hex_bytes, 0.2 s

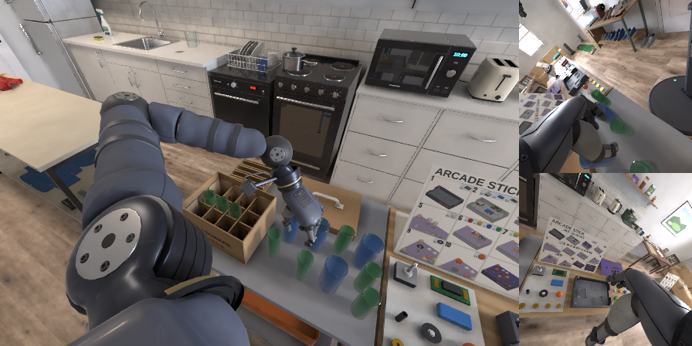R 452 204 -26, 0 100 0, 81 0 58, 96, tips 15 -12 123, 21 106 124, 4 106 125, -13 107 122, -28 104 102. L 97 486 306, -1 100 0, -70 -1 71, 28, tips 15 -17 124, 15 -76 125, 6 -44 74, -10 -40 66, -21 -40 59. Base. Head 54 42. Camera 1473, 0 67 74, 100 0 0

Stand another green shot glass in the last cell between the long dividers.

8008008008008008000008008008008008008008008008008008008008008008007C96C58948017EE937B4D800800800800800800800800800800800800800800800800800800800800
